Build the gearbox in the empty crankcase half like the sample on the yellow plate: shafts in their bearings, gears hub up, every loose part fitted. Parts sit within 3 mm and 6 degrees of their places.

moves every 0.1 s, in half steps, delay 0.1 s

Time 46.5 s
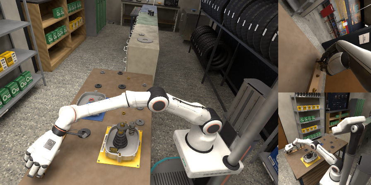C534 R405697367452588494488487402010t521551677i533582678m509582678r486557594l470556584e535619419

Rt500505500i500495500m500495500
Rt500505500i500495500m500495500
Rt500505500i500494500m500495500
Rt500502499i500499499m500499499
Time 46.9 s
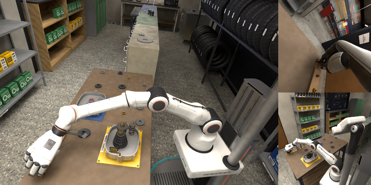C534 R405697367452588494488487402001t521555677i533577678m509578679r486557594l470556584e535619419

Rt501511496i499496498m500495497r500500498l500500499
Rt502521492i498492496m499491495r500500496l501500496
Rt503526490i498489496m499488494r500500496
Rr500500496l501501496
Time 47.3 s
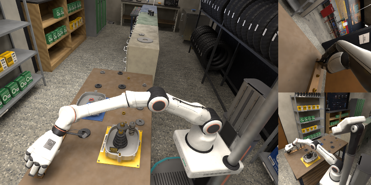C534 R405697367452588494488487402000t521557676i533576678m509578678r486557590l470556581e535619419

Ri497489496m499487494r500500496l501501496
Rr499500496
Rr499501496l500501497
Rr500501496l500501497
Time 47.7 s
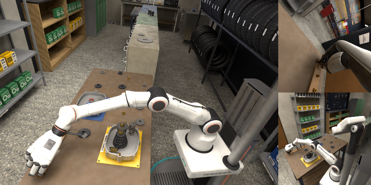C534 R405697367452588494488487402000t521557676i533576678m509578678r486557586l470557577e535619419

R502492500
R502484500r500501496l500501497
R502472502
R504464504
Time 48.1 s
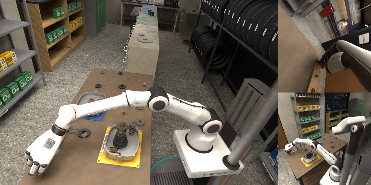C534 R405695367452588494488487402000t521557676i533576678m509577678r486558581l469559573e536618419

R504456508r499502499l500501499
R506450516
R506446530
R508444540r500502499
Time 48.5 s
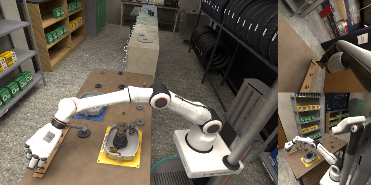C534 R405684371452588494488486402000t521557676i533576678m509577678r486560580l469560572e538614421

R512444552
R514440562
R514442576
R516446586
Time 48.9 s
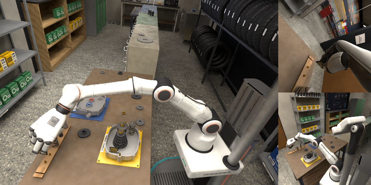C534 R408672384452587494488486402000t521557676i533576678m509577678r486561579l469560572e542607427

R519452596
R521456602
R521466604
R521474608
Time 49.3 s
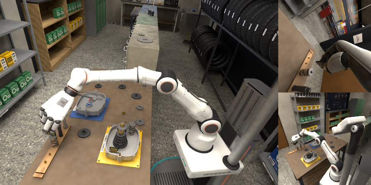C534 R412662406451587493488486402000t521557676i533576678m509577678r486561579l469560572e546601436

R521482608
R521490608
R521500608
R521508608
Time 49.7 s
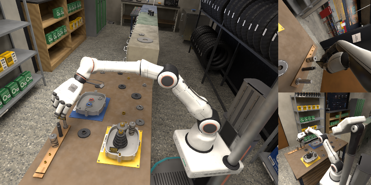C534 R416660429451587493488486402000t521557676i533576678m509577678r486561579l469560572e548600445

R521516610
R521524608500498498500
R521532602
R519540600
